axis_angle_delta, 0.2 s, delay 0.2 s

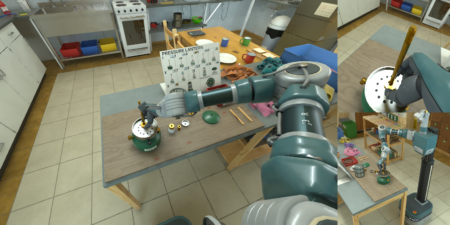R 510 -54 141, -3 42 -91, 100 9 1, 12, tips 15 27 125, 15 65 126, 7 44 65, -10 43 58, -21 41 52. Base. Head -20 48. Camera 128 -31 623, 63 -23 -74, -34 -94 0

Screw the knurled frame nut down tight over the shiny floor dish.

position: 0.0 0.0 -0.9; gripper: 0.0; thumb: 0.1 0.6 -0.1; index: 0.1 -0.6 -0.1; middle: 0.0 0.0 0.0; ring: 0.0 0.0 0.0; little: 0.0 0.0 0.0
base: 0.0 0.0 0.0
